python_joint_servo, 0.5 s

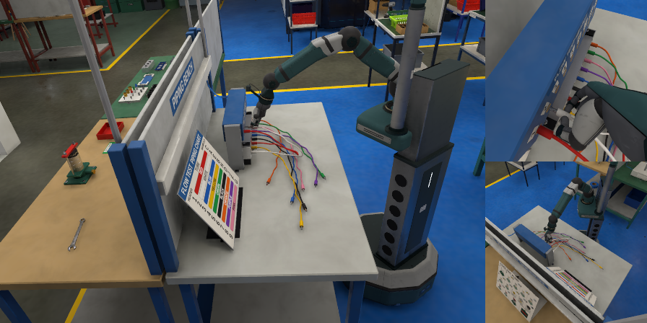R joints -58 41 80 39 110, 398 589 168, -23 69 -68, 61 -44 -66, 1, tips 17 35 106, 19 58 108, 7 45 62. Torso joints 680. Base. Camera -842 1355 964, 72 -41 -55, -54 -84 -9
arm.servo_j([-1.010, 0.722, 1.396, 0.677, 1.920])
arm.gripper.move(0.001)
arm.move_thumb(0.017, 0.035, 0.106)
arm.move_index(0.019, 0.058, 0.108)
arm.move_middle(0.007, 0.045, 0.062)
torso.move(0.680)
base.move(0.000, 0.000, 0.000)

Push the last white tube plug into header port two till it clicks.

arm.servo_j([-1.008, 0.779, 1.265, 0.829, 1.903])
arm.gripper.move(0.000)
arm.move_thumb(0.019, 0.047, 0.099)
arm.move_index(0.021, 0.046, 0.100)
